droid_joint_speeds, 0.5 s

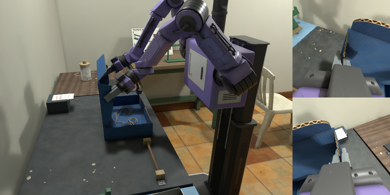R joints 162 -3 2 132 14 35 -20, 555 -268 213, 84 -18 -51, -20 -98 0, 8. L joints 144 -2 43 114 51 72 -70, 549 47 210, 83 22 -51, 25 -97 -1, 8. Torso joints 713. Base. Camera 560 968 626, -18 -89 -42, -98 19 0

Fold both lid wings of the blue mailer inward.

[0.01, 0.28, -0.07, 0.03, -0.42, 0.01, -0.04, 0.90, 0.03, 0.13, -0.04, 0.14, -0.18, -0.17, 0.06, 0.91, 0.000, 0.000, 0.000, 0.000]
